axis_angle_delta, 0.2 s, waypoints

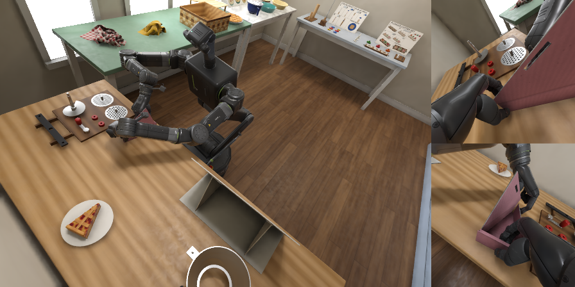R 503 5 846, -7 25 -97, 96 29 0, 5, tips 18 33 125, 21 53 123, 5 53 120, -10 43 55, -22 42 50. L 647 41 851, -14 -10 -99, -17 98 -7, 11, tips 11 -29 124, 25 -58 124, 7 -51 121, -10 -43 56, -22 -42 51. Base. Camera 894 754 1676, -54 -38 -75, -72 67 18

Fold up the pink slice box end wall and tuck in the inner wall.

right position: 0.1 0.1 -0.6; rotation: 0.03 0.12 -0.99 0.5; gripper: 0.6; thumb: -0.1 0.2 -0.1; index: 0.0 0.4 0.0; middle: 0.0 0.3 0.0; ring: 0.0 0.0 0.1; little: 0.1 -0.1 0.1
left position: -0.3 -0.1 -0.2; rotation: 0.07 0.72 -0.69 0.6; gripper: 1.3; thumb: 0.2 -0.1 0.0; index: 0.0 -0.2 -0.1; middle: 0.0 -0.3 0.0; ring: 0.0 0.0 0.0; little: 0.0 0.0 0.0
base: 0.0 0.0 0.0
